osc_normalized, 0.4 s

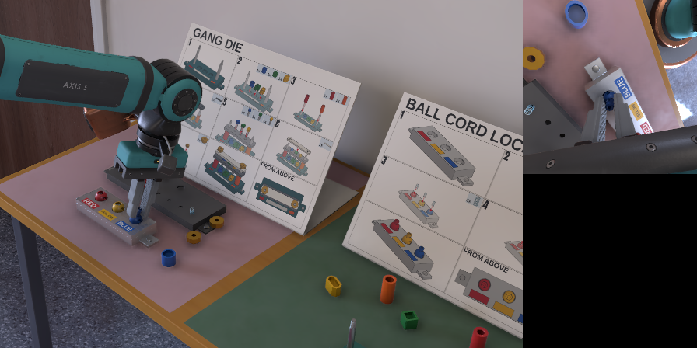R 505 -180 45, -23 17 -96, -80 52 28, 13. Camera -413 -825 837, 77 35 -54, 43 -90 3

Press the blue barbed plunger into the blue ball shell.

[0.004, 0.002, -0.003, -0.010, -0.006, 0.000, 0.89]
